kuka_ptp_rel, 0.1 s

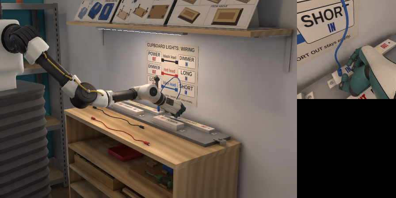R joints 24 34 62 17 -37 72, 593 -560 60, 61 27 -74, 40 -92 0, 11, tips 17 29 107, 17 65 108, 6 43 74, -10 40 66, -22 39 60. Torso joints 438. Base. Camera -928 -1509 568, 78 57 -24, 59 -81 0

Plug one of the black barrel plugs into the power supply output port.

PTP_REL {A1 -2.41, A2 1.52, A3 2.40, A4 1.14, A5 -0.22, A6 1.06}
GRIP(11.7)
SET_thumb({thumb_x 0.3, thumb_y -1.3, thumb_z -0.2})
SET_index({index_x 0.3, index_y 1.4, index_z 0.2})
